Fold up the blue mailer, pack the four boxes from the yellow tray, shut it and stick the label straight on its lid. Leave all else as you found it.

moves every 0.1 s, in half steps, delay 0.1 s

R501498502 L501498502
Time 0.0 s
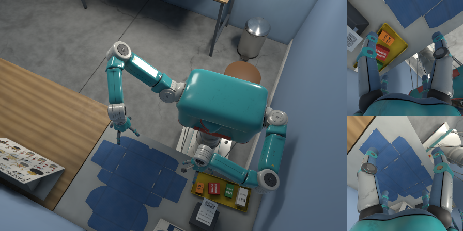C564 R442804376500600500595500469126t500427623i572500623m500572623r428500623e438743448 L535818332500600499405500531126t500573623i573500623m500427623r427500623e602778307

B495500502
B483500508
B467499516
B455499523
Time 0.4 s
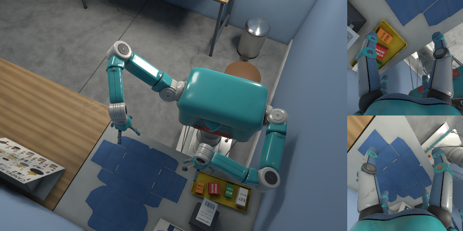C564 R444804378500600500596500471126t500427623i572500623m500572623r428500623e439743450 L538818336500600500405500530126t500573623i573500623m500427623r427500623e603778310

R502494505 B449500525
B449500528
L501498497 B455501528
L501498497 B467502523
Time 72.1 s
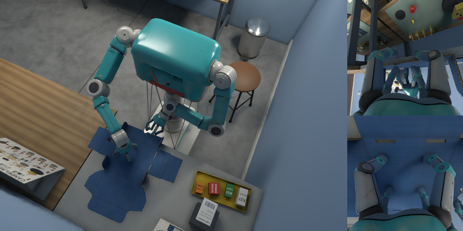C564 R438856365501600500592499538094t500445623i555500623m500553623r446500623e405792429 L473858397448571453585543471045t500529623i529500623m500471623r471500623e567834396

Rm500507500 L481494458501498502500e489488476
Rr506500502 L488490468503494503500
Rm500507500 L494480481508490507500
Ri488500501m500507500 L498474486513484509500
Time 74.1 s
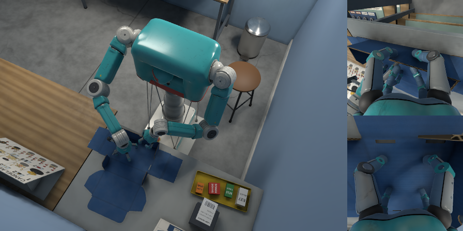C564 R438856365500600500592500538099t500446623i554500623m500558623r445500623e405792429 L465845376457591499584540538037t500528623i530500623m500478624r477500624e552829389

Ri490500501 L490500502524504480500t500490496i485500495m500511493r511500494
Rm500497500 L494500501515502489500t500477489i468500484m500525481r524500482
Rm500497501 Lt500469480i457500469m500533467r533500468
Rm500497501 Lt500475483i463500472m500526474r527500474
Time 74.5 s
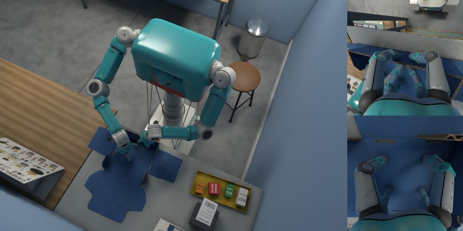C564 R438856365500600499592500538098t500446623i554500623m500557622r445500623e405792429 L464846378468594513588525540008t500516619i517500619m500495616r494500616e545825386

Rm500496501 Lt500481489i472500480m500526478r526500478
Lt500482488i471500478
Lt500482488
Ri490500502m500495501 Lm500526477r526500477
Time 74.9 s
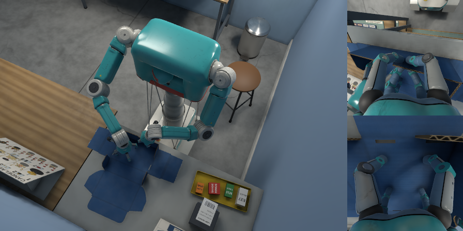C564 R438856365500600500592500538098t500445623i554500623m500557623r445500623e405793429 L464846377467594513588525541003t500511618i513500618m500495616r495500617e545825386

Li471500476r526500476
hold
Rm500494501
L498502496
Rm500493501 L498506496
L498512495
Rr508500502 L498518495
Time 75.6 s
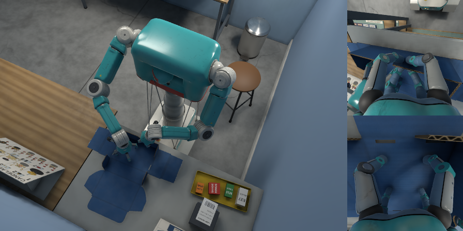C564 R438856365500600500592500538098t500445623i554500623m500556623r445500623e405792429 L464846377467593513588526540003t500511618i513500618m500495616r495500617e545825386

Rm500492501 L496520495
L497522497
Rm500492501 L497524497
Ri491500502
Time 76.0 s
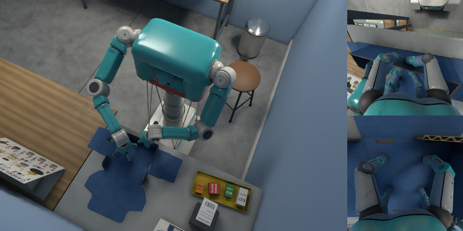C564 R438856365500600499592500538097t500445623i554500623m500556623r445500623e405793429 L463846377466593513588526540003t500511617i513500618m500495616r495500616e545825386

Rm500492501
L497524499
Ri491500501m500492501
hold
Ri492500501
R496518506t500506500i492500500m500491500r508500500
R498472505t500512500i487500500m500487500r512500500
R495424502r511500500 L497524499500500496500
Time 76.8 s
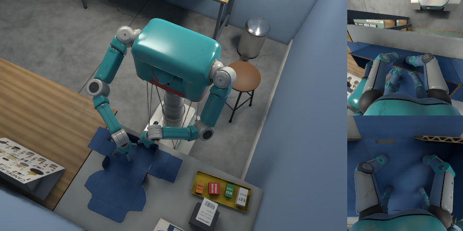C564 R438856365500600500592500538094t500446623i553500623m500554623r445500623e404793429 L463846377466593513588526540003t500511617i513500618m500495616r495500616e545825386

R484390490498500501500t500508500i488500500m500488500r511500500
R469398479496500502500t500504500i488500500m500488500r512500500
R438434460491500504500t500503500i488500500m500488500r512500500
R411468444487500506500t500509500i495500500m500490500r512500500
